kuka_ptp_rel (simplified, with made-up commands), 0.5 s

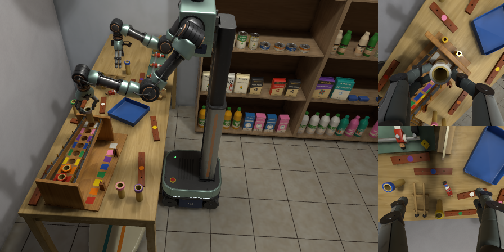R joints 24 -5 91 -5 -115 -90, 529 -209 250, 0 0 -100, 0 100 0, 126, tips 0 -75 146, 12 74 147, -12 74 147. L joints 32 18 79 24 -106 34, 585 332 270, 8 -13 -99, -81 -58 1, 34, tips 0 26 145, 12 -25 147, -12 -25 147. Torso joints 931. Base. Camera 78 1501 1260, -1 -74 -67, -100 -3 5

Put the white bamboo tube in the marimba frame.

R: PTP_REL {A1 0.08, A2 0.01, A3 -0.17, A4 0.02, A5 0.06, A6 0.01}
L: PTP_REL {A1 -0.26, A2 -0.28, A3 -1.43, A4 -0.42, A5 1.56, A6 -0.57}
L: GRIP(19.1)
